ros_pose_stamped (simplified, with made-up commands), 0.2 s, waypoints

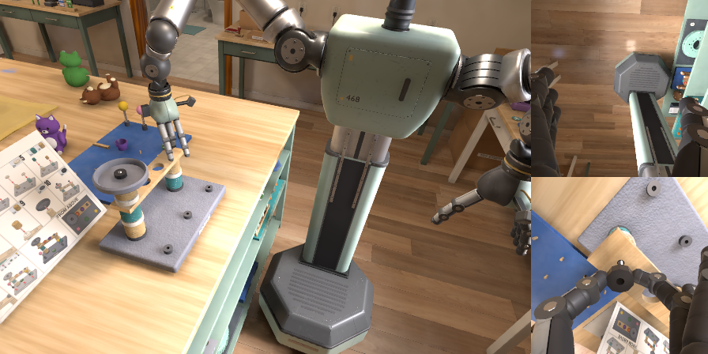R 271 -555 1050, -1 2 -100, 61 80 1, 23, tips 0 -20 145, 23 87 141, 0 20 146, -23 78 145. L 415 251 1150, 0 0 -100, 0 -100 0, 126, tips 0 76 145, 23 -74 147, 0 -74 147, -23 -74 147. Base. Camera 980 -34 1611, -75 -22 -63, -33 94 7
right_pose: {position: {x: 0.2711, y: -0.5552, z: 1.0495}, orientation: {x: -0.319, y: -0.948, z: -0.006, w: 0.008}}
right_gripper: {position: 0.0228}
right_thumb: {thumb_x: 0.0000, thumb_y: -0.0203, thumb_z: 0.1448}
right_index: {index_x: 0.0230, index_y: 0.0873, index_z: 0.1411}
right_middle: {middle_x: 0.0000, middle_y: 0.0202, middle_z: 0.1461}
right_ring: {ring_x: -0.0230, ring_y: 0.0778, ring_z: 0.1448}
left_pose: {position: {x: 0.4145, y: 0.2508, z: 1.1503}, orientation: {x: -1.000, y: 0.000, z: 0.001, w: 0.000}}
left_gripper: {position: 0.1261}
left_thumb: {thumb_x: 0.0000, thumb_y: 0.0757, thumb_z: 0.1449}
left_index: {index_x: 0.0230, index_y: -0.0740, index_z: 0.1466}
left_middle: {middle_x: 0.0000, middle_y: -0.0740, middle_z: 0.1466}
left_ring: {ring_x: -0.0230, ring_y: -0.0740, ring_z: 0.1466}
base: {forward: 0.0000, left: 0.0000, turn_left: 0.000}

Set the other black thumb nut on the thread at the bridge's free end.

right_pose: {position: {x: 0.2709, y: -0.5543, z: 1.0421}, orientation: {x: -0.320, y: -0.948, z: -0.007, w: 0.008}}
right_gripper: {position: 0.0083}
right_thumb: {thumb_x: 0.0000, thumb_y: -0.0098, thumb_z: 0.1411}
right_index: {index_x: 0.0230, index_y: 0.0872, index_z: 0.1412}
right_middle: {middle_x: 0.0000, middle_y: 0.0043, middle_z: 0.1403}
right_ring: {ring_x: -0.0230, ring_y: 0.0782, ring_z: 0.1447}
left_pose: {position: {x: 0.4149, y: 0.2506, z: 1.1502}, orientation: {x: -1.000, y: 0.000, z: 0.001, w: 0.000}}
